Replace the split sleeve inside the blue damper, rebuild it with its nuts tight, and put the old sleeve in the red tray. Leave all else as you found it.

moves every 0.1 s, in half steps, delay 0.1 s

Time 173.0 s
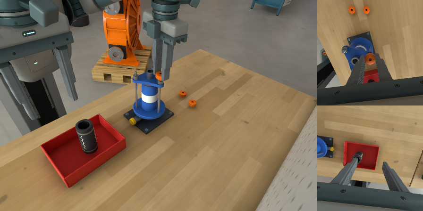C541 R450572329500600500430500429074e381524284 L508584381500600500553500415029e509525466

L498496501500648500500e509530492
L497496502500648500500
L497496502500650500500
L497496502500642500500
L498496504500600500500
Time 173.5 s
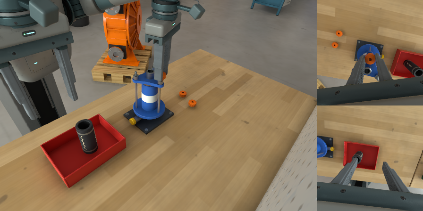C541 R450572329500600500430500429074e381524284 L508584381500600500449500414029e511532465

L498496504500554500500
hold
hold
hold
L498496504500500500510
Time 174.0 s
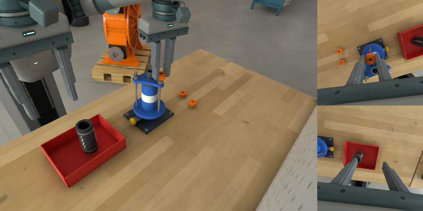C541 R450572329500600500430500429074e381523284 L508584381500600500417500445029e512535464

hold
hold
hold
L498500501500492500500e496488498
L498500501500450500500e489462505
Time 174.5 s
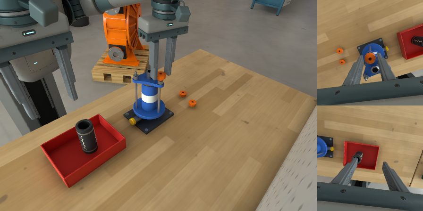C541 R450572329500600500430500429074e381523284 L507584381500600500417500445039e512535464

L499498503500404500500
L499498503500368500500e486456507
L499498503498356501500
L499498503498352501500
L499498503498350501500
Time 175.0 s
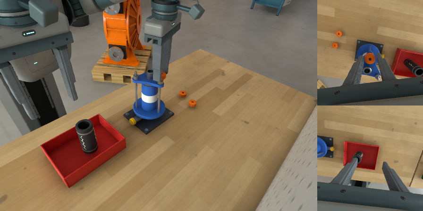C541 R450572329500600500430500429074e381523284 L507584381500600500467500406039e509527465

L498498504500350500500e484466498
L498498504500352500500
L497496502500358500500
L499496503498364501500e491482501
L499498503498364501500
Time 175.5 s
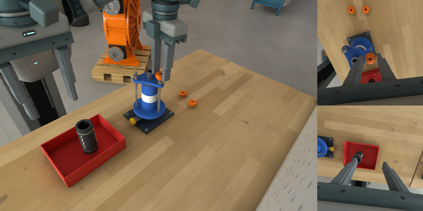C541 R450572329500600500430500429074e381524284 L507584381500600500568500427039e506520466

L499498503500358500500
L499498503500354500500
L498498504500352500500e477462494
L499498503500352500500
L498498504500350500500
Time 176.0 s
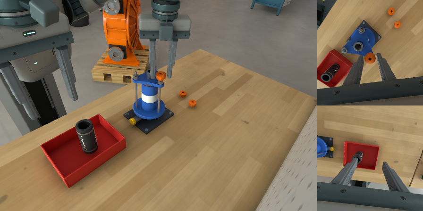C541 R450572329500600500430500429074e381524284 L507584381500600500598500522039e503514466

L499498503500350500500
L499498503500350500500e469456490
L499498503500352500500
L499498503499352498500
L497498502500352500500
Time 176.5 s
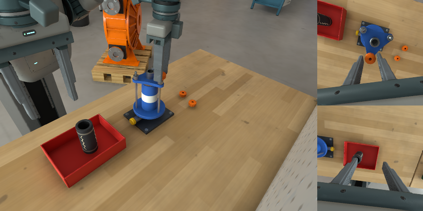C541 R450572329500600500430500429074e381523284 L508584381500600500525500597039e497504465

L498498504500352500500e455456480
L498496504500376500500
L499498503500410500461
L499498503500450500500
hold
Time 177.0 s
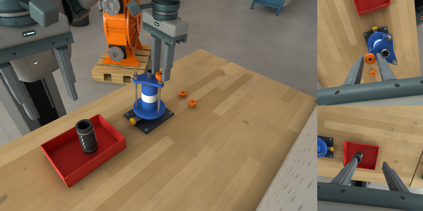C541 R450572329500600500430500429074e381524284 L507584381500600500434500575030e488495462

hold
hold
L499498503500534500500
L499498503499582498500
L499498503499624498500
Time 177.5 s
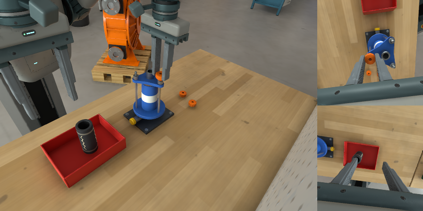C541 R450572329500600500430500429074e381524284 L507584381500600500430500571029e488494461

L499498503500644500500
L499498503500648500500
L499498503498648501500e540550509
L501498502498648501500
L501498502500650500500
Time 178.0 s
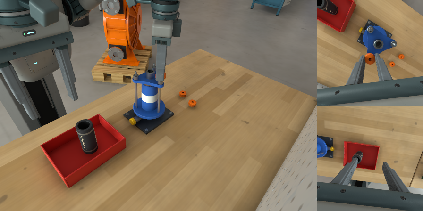C541 R450572329500600500430500429074e381524284 L507584381500600500521499598029e496504465

L500498500499650498500
L500498500497650499500e532548500
L500498500498648501500
L500498500500650500500
L500498500498650501500
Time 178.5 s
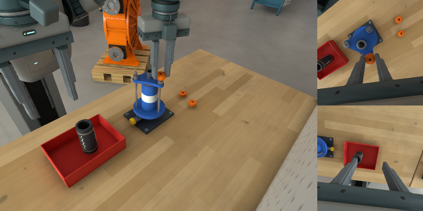C541 R450572329500600500430500429074e381524284 L507584381500600501596500527029e503513466

L498498501498650501500e521542498
L497498499498648501500
L497498499498648501500
L497498499498650501500
L497498499500650500500e514536493
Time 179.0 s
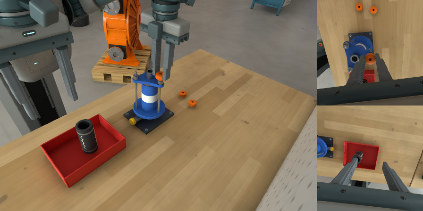C541 R450572329500600500430500429074e381524284 L508584381500600500568500427029e507522466

L497498499500650500500
L497498502500650500500
L497498502500650500500
L497498502500648500500e509530492
L497498502500624500500
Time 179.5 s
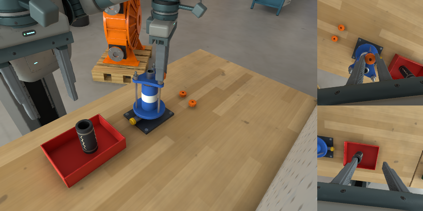C541 R450572329500600500430500429074e381523284 L508585381500600500465500406029e510529465

L497498502500590500510
L498498504500550500500
hold
L499498503500472500500
L499498503500420500500
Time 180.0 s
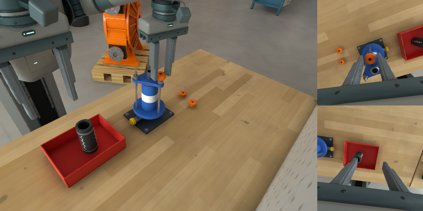C541 R450572329500600500430500429074e381523284 L507585381500600500417500444039e511532465

L498498501500378500500
L498498504500360500500e489472502
L498498504500354500500
L498498504498352501500
L499498503498352501500
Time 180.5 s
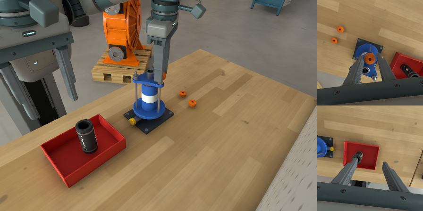C541 R450572329500600500430500429074e381524284 L507585381500600501480501402039e510528465

L499498503498354501500e488468503
L499498503500354500500
L498498504500354500500
L497498502500354500500
L499498503500354500500e482466498
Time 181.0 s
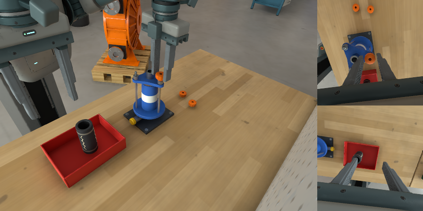C541 R450572329500600500430500429074e381524284 L507585381500600500577500437039e507521466

L499498503500354500500
L499498503500352500500
L499498503497352499500e476460497
L498498504497354499500
L499496503499354498500
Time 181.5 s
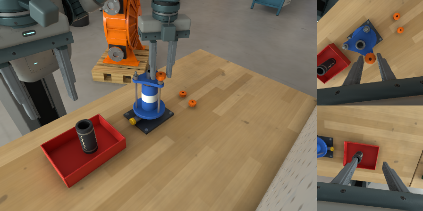C541 R450572329500600500430500429074e381524284 L507585381500600501592500538039e503513466

L498498504500354500500
L498498501500354500500e468458485
L499498503498354501500
L499496503500354500500
L498498504500352500500
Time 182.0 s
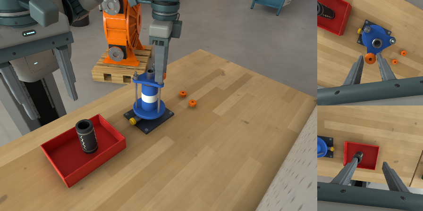C541 R450572329500600500430500429074e381523284 L508585381500600500511500599039e496503465

L498498504500352500500e454458475
L499498503500354500500
L499498503500354500500
L499498503500356500500
L499498503500388500500
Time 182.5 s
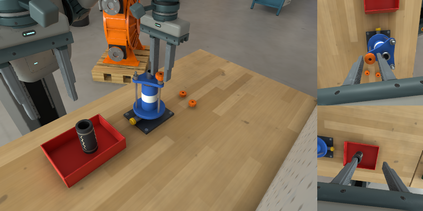C541 R450572329500600500430500429074e381524284 L507585381500600500417500556039e486494461

L499498503500434500500
L499498503
hold
hold
L498498504500500500461
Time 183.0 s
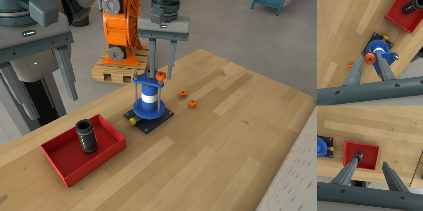C541 R450572329500600500430500429074e381524284 L508585381500600500400500509039e481490458

hold
hold
hold
L498498504500502500500
L498498504500536500500
L498498504500584500500
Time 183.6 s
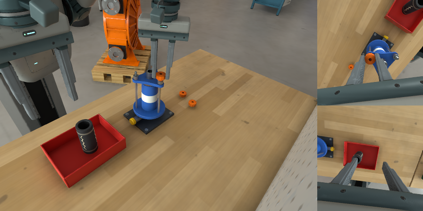C541 R450572329500600500430500429074e381524284 L508585381500600500400500510029e481490458

L498498504500624500500
L498498504498644501500e553544522
L498498504498648501500
L498498504498650501500
L498498504498648501500
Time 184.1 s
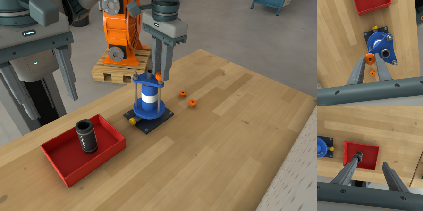C541 R450572329500600500430500429074e381523284 L507585381500600501447500585029e489496462

L498498504498648501500
L499498503498648501500
L499498503500650500500e536550507
L499498503500650500500
L499498503500650500500
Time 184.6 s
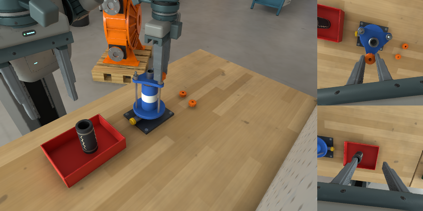C541 R450572329500600500430500429074e381523284 L507585381500600500551500586029e499506466

L499498503500648500500
L499498503500648500500e526546499
L499498503500648500500
L499498503500650500500
L499498503500650500500e519542497
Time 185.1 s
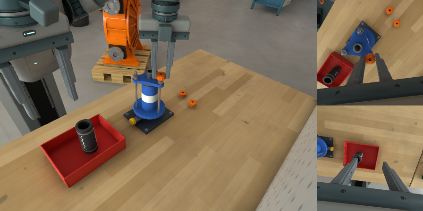C541 R450572329500600500430500429074e381524284 L508585381500600500600500495029e504516467

L499498503500650500500
L497498502500648500500
L497498502500648500500
L498498504500650500500e513534494
L498498504500648500500
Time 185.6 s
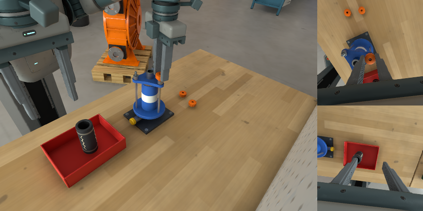C541 R450572329500600500430500429074e381524284 L508585381500600500541500409029e508524466

L498498504500624500500
L498498504500590500510
L498498504500550500500
hold
hold
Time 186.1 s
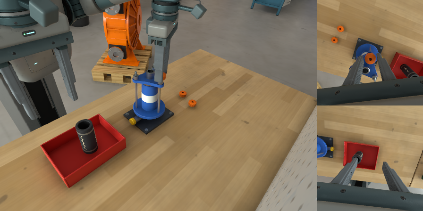C541 R450572329500600500430500429074e381524284 L508585381500600500470500405039e510529466

hold
L499498503500466500500
L499498503500418500500
L498496504500376500500e489472502
L497498502500358500500
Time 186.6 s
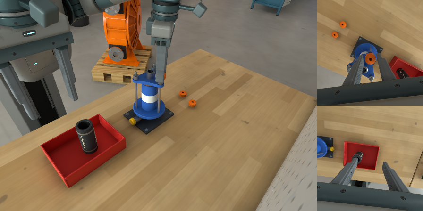C541 R450572329500600500430500429074e381524284 L508585381500600500495500400039e510529466

L497498502500352500500
L498498501497352499500
L499498503497350499500e487466502
L499498503498350501500
L498498504498350501500
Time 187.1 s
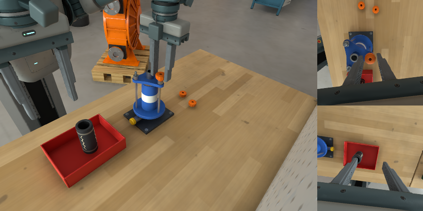C541 R450572329500600500430500429074e381524284 L507585381500600500586500448039e507522466

L498498504500352500500e479462497
L499498503500352500500
L499498503500352500500
L499498503498350501500e474460493
L499496503500350500500
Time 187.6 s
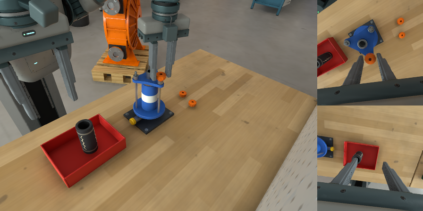C541 R450572329500600500430500429074e381524284 L507585381500600500585500552039e503513466

L498496504500350500500
L498498504500352500500
L499498503500352500500e465456487
L499498503500352500500
L499498503500350500500
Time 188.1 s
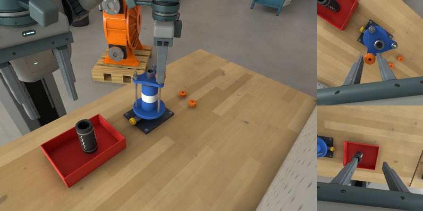C541 R450572329500600500430500429074e381524284 L507585381500600500492500600039e496503465

L499498503500350500500
L498498504500350500500
L498498504500352500500
L499498503500378500500
L499498503500412500461
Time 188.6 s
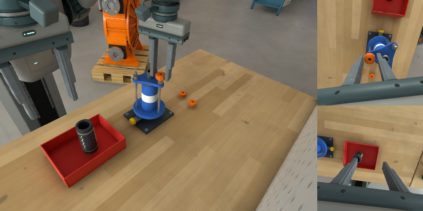C541 R450572329500600500430500429074e381523284 L507585381500600500408500539039e487493461

L499498503500450500500
hold
hold
L498498504500502500500
L498498504500536500500
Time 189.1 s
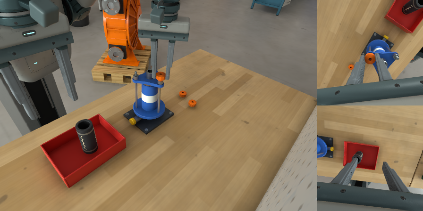C541 R450572329500600500430500429074e381523284 L508585381500600500400500509029e482490459

L498498504500582500500e530524509
L498498504500622500500
L498498504500640500500
L498498504500646500500
L498498504500646500500
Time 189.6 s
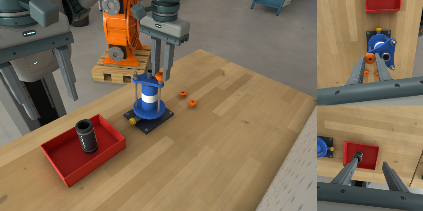C541 R450572329500600500430500429074e381523284 L508585381500600500429500570029e488494461

L498498504498646501500
L498498504498646501500
L498498504500646500500e539550508
L498498504500646500500
L498498504500646500500
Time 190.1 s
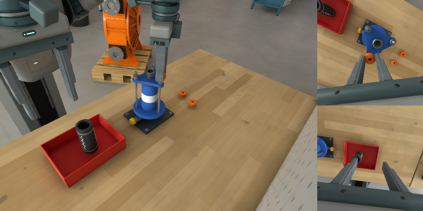C541 R450572329500600500430500429074e381523284 L508585381501600500528500596029e498505465

L498498504500646500500
L498498504500648500500e526546499
L498498504500648500500
L498498504500648500500
L498496504500646500500
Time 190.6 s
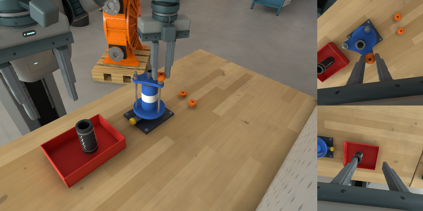C541 R450572329500600500430500429074e381524284 L508585381500600500598500521029e504514467

L498496504500646500500e518540495
L498496504500646500500
L498496504500646500500
L498496504499646498500
L498496504499646498500e514534496
